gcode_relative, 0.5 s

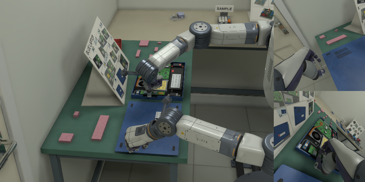R 613 -60 20, -5 -7 -100, -3 -100 8, 4, tips 18 32 106, 18 59 108, 7 44 69, -10 41 62, -22 40 56. L 609 367 72, 8 -34 -94, -100 -1 -8, 16, tips 15 -25 124, 15 -69 125, 6 -43 74, -10 -40 66, -21 -39 59. Base. Camera 424 1387 929, 15 -84 -52, -99 -15 -4

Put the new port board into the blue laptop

T1 G91 G1 X0.7 Y0.3 Z-7.3 A0.0 B0.0 C0.0 S1.3
T2 G91 G1 X0.0 Y0.0 Z0.0 A0.0 B0.0 C0.0 S16.5
